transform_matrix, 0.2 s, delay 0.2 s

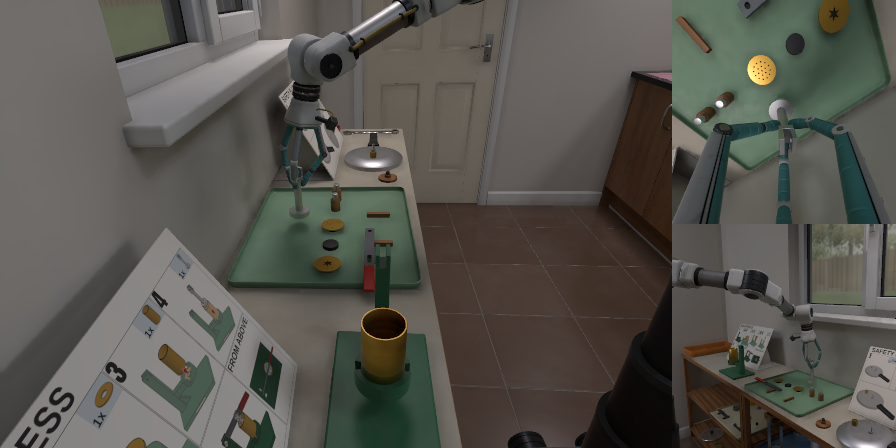R 644 -465 124, 17 -1 -98, 92 36 16, 13, tips 0 -12 198, 12 7 199, -11 6 199. Base. Camera 535 448 525, 2 -87 -50, -100 0 -4
matrix: -0.349 0.921 0.174 0.644 0.935 0.356 -0.006 -0.465 -0.067 0.161 -0.985 0.124; gripper: 0.013; thumb: 0.000 -0.012 0.198; index: 0.012 0.007 0.199; middle: -0.011 0.006 0.199
base: 0.000 0.000 0.000

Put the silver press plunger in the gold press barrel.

matrix: -0.337 0.925 0.173 0.647 0.939 0.343 -0.007 -0.459 -0.066 0.160 -0.985 0.135; gripper: 0.000; thumb: 0.000 -0.002 0.195; index: -0.002 -0.002 0.193; middle: 0.004 -0.002 0.193
